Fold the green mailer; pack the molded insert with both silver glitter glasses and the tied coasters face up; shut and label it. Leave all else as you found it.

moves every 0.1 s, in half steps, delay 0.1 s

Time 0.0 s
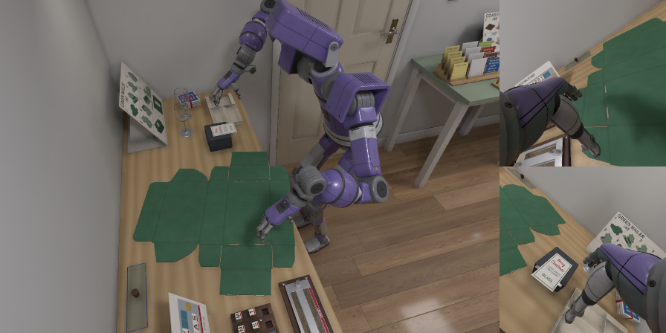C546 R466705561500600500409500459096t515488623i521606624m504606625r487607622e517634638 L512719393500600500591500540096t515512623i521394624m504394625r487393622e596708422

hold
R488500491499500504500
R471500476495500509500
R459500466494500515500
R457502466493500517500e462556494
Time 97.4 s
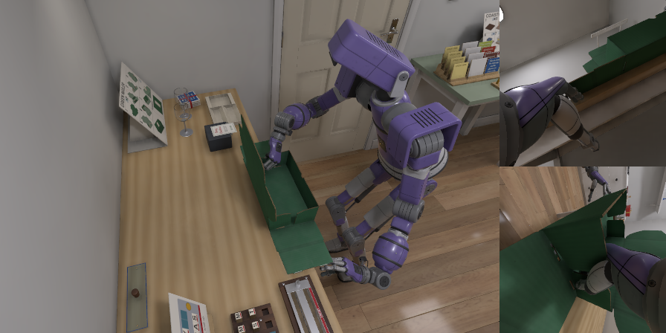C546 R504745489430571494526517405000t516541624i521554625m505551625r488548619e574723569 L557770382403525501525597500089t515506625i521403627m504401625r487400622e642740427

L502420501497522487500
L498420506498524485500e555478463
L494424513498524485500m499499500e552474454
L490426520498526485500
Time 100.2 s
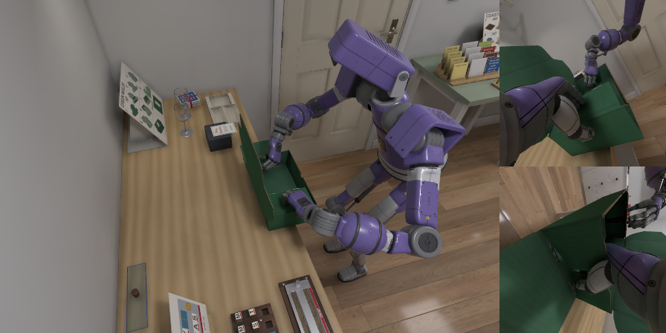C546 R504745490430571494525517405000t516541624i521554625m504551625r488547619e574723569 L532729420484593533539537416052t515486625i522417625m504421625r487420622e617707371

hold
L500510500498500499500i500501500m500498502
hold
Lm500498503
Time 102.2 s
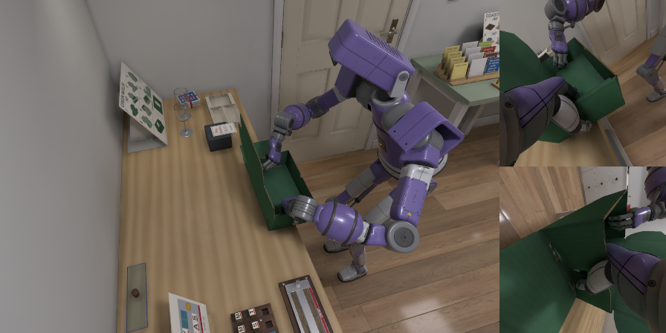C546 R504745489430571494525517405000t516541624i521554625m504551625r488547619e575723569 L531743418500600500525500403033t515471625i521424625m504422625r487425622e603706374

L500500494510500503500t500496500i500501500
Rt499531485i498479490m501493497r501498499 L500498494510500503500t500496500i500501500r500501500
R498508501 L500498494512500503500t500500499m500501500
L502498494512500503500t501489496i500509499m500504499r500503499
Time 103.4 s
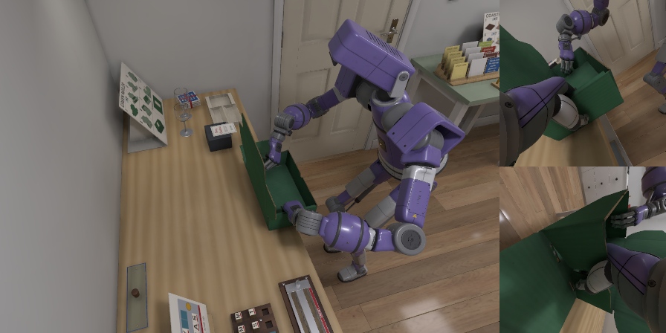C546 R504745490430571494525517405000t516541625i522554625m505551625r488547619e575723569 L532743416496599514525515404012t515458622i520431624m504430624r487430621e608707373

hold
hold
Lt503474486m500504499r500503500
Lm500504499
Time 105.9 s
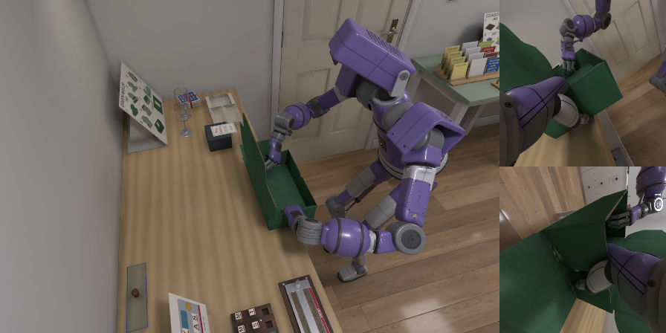C546 R504745490430571494525517405000t516541624i522554625m505551625r488548619e575723569 L531747416492597523525524406010t515458623i521433625m504433624r487434621e609710375

Rt499524489i498484492m500495497 L504542493t501489496i499506498r500501500
R497504497t499508497i499494498m500498499r500499500 L503524495502502499500t502478490i499512496m500504499r500503499
R496500499500500500500t500499500i500501500m500501500r500501500 L501506498500500500500t504469483i499517494m500507498r500504499
R496496499t500499500i501501500m500501500r500502500 L500504500t504469483
R498490501498500499500t500499500i501502500m500502500r500503500 L500504500r500504499
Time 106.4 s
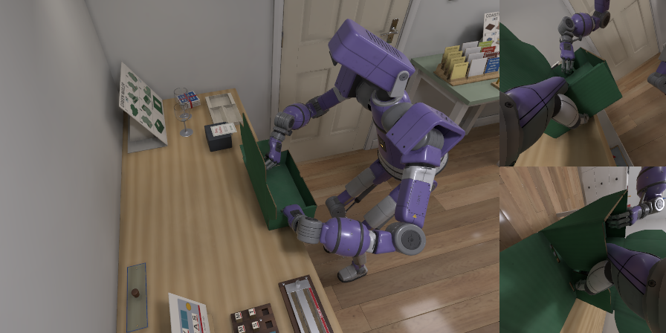C546 R504745490430571494525517405000t516540625i521555625m505551625r488547620e575723569 L531747416493598521525522406006t515457623i520437623m504435623r487435621e609710375

R500476506490500491500t499498500i500502500m500503500r500503500
R503460513482502483500t499495499i500506500m500507500r500507501 Lt503477489i500511497m500503499r501503499
R507446519481502476500t499488499i499510500m500512500r500509501 L499502502t501492497i500504499m500501500r500501500
R514440518487502472500t499486500i499514500m500513500r500513501 L499498502t500501500i500499500m500499500r500499500
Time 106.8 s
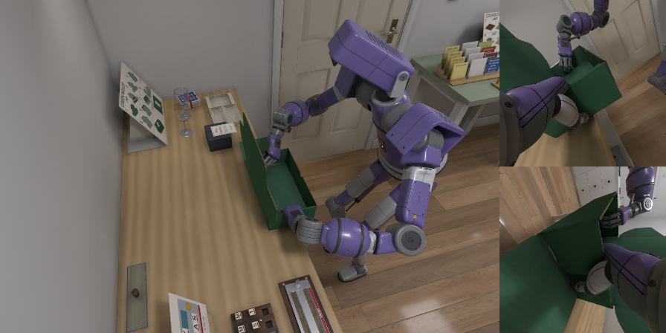C546 R504740491434575490525509404006t516536625i522558626m505556625r488552620e574721571 L531747416493597521525523406005t515456623i520437624m504436623r487436621e610710375

R518434517496502470500t500484500i499516500m499514500r500516501 L499490502t500501500r500498500
R523432516502502468500t500484500i500517500m499516500r500518501 L500478500500502500500t500501500i500498500m500498500r500498500
R520442518501502465500t500483500i500518500m499517500r500520501 L498460501488502497500t500500499i500498500m500497500r500497500
R518454519493504465500t500482500i500518500m500519500r500523500e478484498 L497442505477500492500t500506499i500493500m500494500r500494500
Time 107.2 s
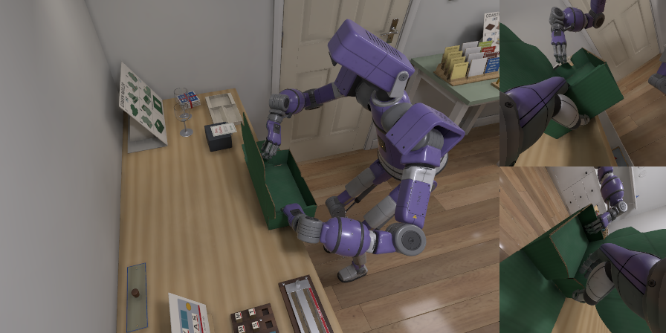C546 R508729494449585486525499403037t515521624i521575626m504571625r488568621e567714574 L531746416493597522525523406010t515460624i520436624m504435623r487434621e609709374

R511470520486508467500t500482500i500516500m500519500r500520500 L498430508475500491500t500520500i500485501m500487501r500489500
R509482519481512470500t500487500m500514500r500514500 L497428512481500493500t500525501i500481501m500483501r500487501e466462489
R506488518479514472500r500507500 L489438524489496495500t500525501i500480501m500481501r500483500
R506488518476512473500r500503500 L481450538495494497500r500488500
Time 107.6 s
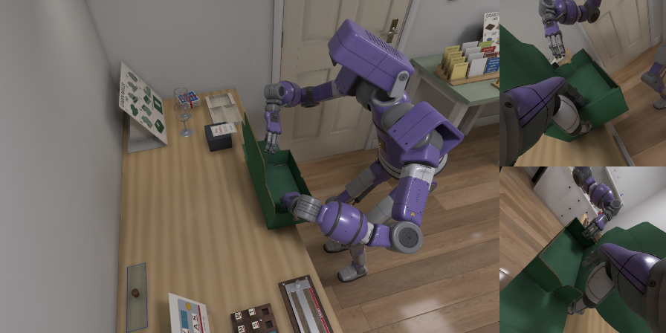C546 R512720499472594481518485403087t515496625i521599626m504597626r488597622e565712575 L531731417498600506525506403041t515477624i520421625m504422624r487423621e603702372

R506490518476512473500 L472474557496492499500t500509500i500495500m500495500r500494500
R507490519476512473500 L465498569496490499500i500501500m500501500r501500500
R511494522478514475500 L466524574496490499500i500503500m500503500r500501500
R515502529477514479500 L470540566498492499500i500504500
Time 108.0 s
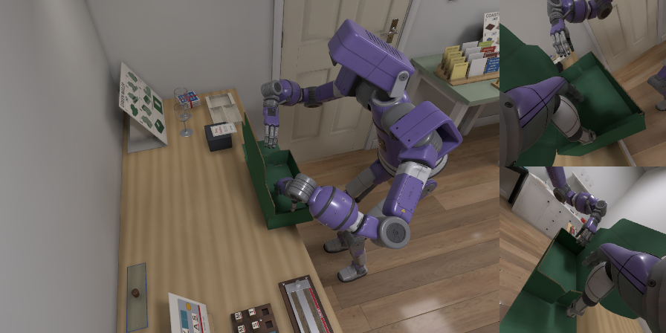C546 R514717502488593466504466406090t515494625i521599626m504599625r488599622e570714577 L526725428499600502531502405068t515493624i521409625m504410625r488412622e594701376

R524516535474516489500 L479556546
R532528544471518499500 L488568530500498500500
R537536549472520505500 L496570514
R539542554471520509500 L499566504
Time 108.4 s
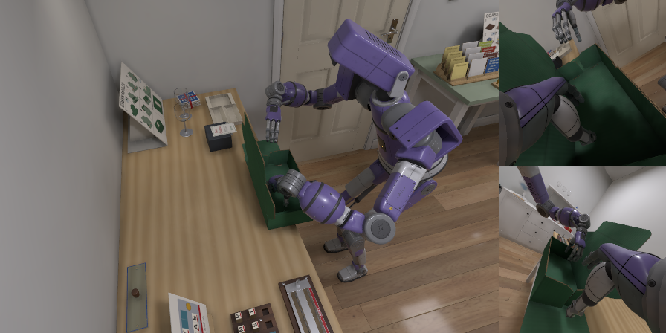C546 R519720509491586449490449415090t515494625i521599626m504599625r488599622e585719579 L521736439500600501534500406066t515493624i520413625m504413625r487412622e589707383

R541546556471520509500 L500556500
R541546556471522509500 L500542500
R541546556471522509500 L500534500
R541544555471522509500 L500526500
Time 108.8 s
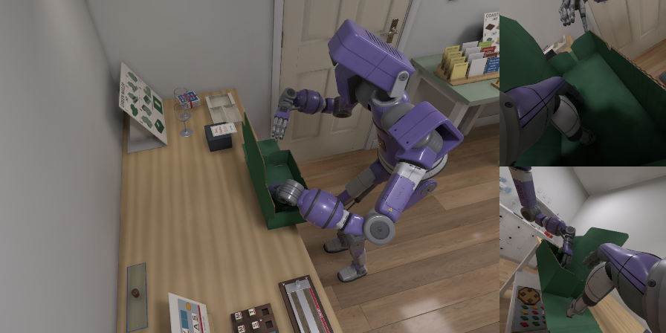C546 R527728520477572435481431430090t515494625i521599626m504599625r488599622e610728572 L520748439500600501534501406066t515493624i520413625m504413625r487412622e592711385

R540546552471520509500 L502526499
R537548549471520509500 L503526497i501500500m500500501
R530550541475522510500 Lt499497500
R524552533477526510500e541504463 Lt499497501i501500501
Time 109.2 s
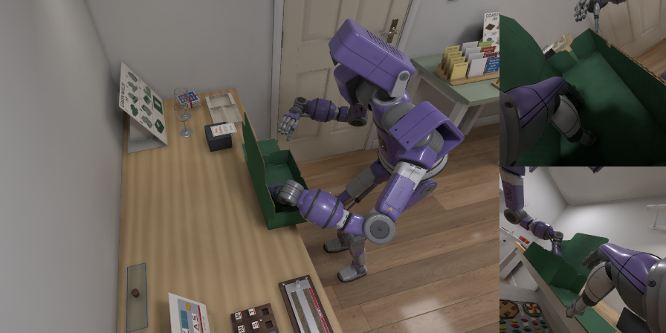C546 R536736531461555426477416450090t515494625i521599626m504599625r488599622e626731560 L520748440499600500535501406067t516495624i521413625m504414625r487412622e591711385

R513556522483528510500e535496478
R504560518487532511500e525502469 Lt498496501m499499502
R499562512489534511500e512512447 Lm499499501
R499562510489534511500 Lt498496500i500499500
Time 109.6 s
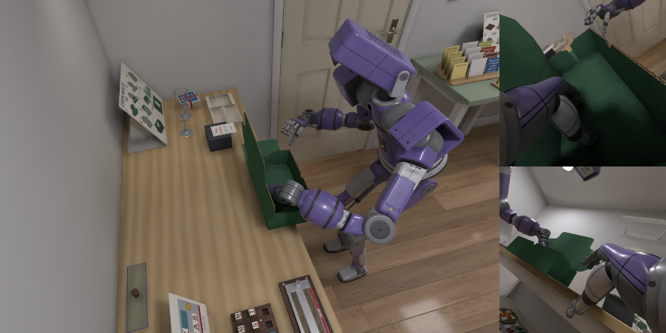C546 R539747538442541429476409468090t515494625i521599626m504599625r488599622e633732552 L520748440499600501535501406066t516495625i521414626m505414625r487412622e592711385

R497562510489534511500 Lt498497500
R496564507489534510500 Lt499494500i500502500m499501500
R488566505492530508500 Lt500491500i500504500m500502500
R475566500492522506500 Lt500492500
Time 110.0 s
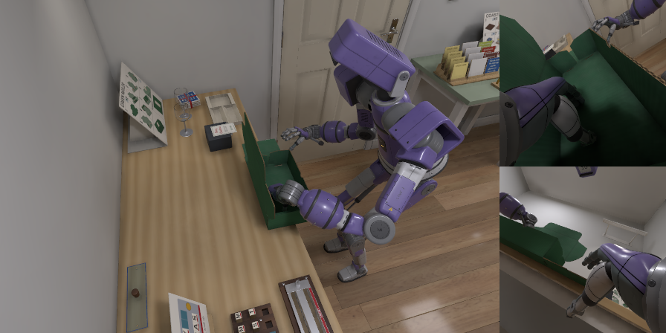C546 R538760541423529444477404482090t515494625i521599626m504599625r488599622e631736540 L520748440499600501535501406066t516495624i521414626m504414625r487412622e592711385

R451558491495514503500 Lt500493500i500503500
R430544483 Lt500494500m500501500
R411526478500502500500 Lt499495500i500502500
R405512477 Lt499496500i500501500
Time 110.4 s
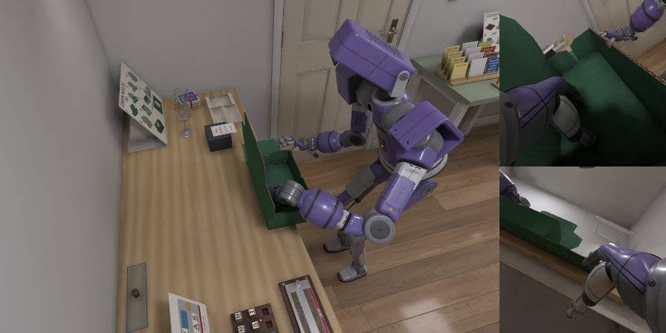C546 R529771540416524452479403489090t515494625i521599626m504599625r488599622e618740536 L520748440499600501535501406066t516495624i521414625m504414625r487412622e592711385

R436504483
hold
R499500498 Lt499497501m499500501
hold
